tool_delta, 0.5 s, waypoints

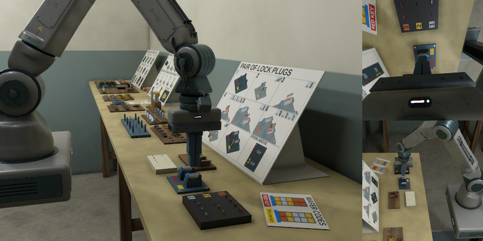R 30 264 774, 1 100 1, -96 1 -28, 0. Camera 331, 0 22 98, 100 0 0

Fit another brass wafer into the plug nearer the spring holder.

R455501509500500500500
